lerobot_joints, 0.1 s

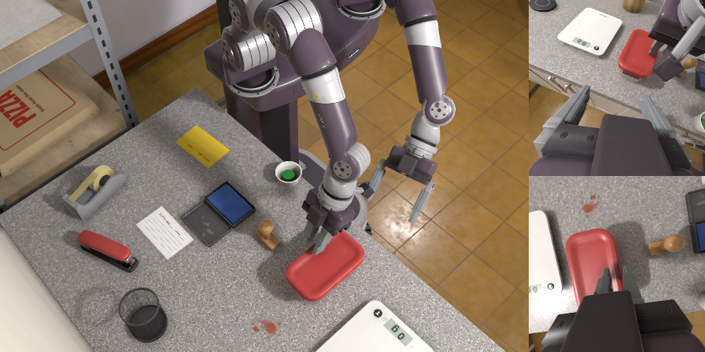R joints 13 21 36 83 -37 41 107, 462 -370 87, 0 -41 -91, -100 2 0, 23. L joints -28 27 56 45 73 37 -105, 518 -195 108, 19 -74 -64, -97 -24 0, 94. Torso joints 758. Camera 912 -818 1233, -46 35 -82, 66 75 -6
{"right_j1.pos": 12.5, "right_j2.pos": 20.9, "right_j3.pos": 36.2, "right_j4.pos": 82.7, "right_j5.pos": -37.4, "right_j6.pos": 41.1, "right_j7.pos": 107.4, "right_grip.pos": 24, "left_j1.pos": -27.6, "left_j2.pos": 27.3, "left_j3.pos": 56.3, "left_j4.pos": 45.2, "left_j5.pos": 72.7, "left_j6.pos": 36.7, "left_j7.pos": -104.7, "left_grip.pos": 100, "t1.pos": 758.1}

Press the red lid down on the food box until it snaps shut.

{"right_j1.pos": 12.3, "right_j2.pos": 18.1, "right_j3.pos": 36.5, "right_j4.pos": 84.4, "right_j5.pos": -37.4, "right_j6.pos": 40.1, "right_j7.pos": 107.6, "right_grip.pos": 67, "left_j1.pos": -27.6, "left_j2.pos": 27.3, "left_j3.pos": 56.3, "left_j4.pos": 45.2, "left_j5.pos": 72.7, "left_j6.pos": 36.7, "left_j7.pos": -104.8, "left_grip.pos": 100, "t1.pos": 758.1}
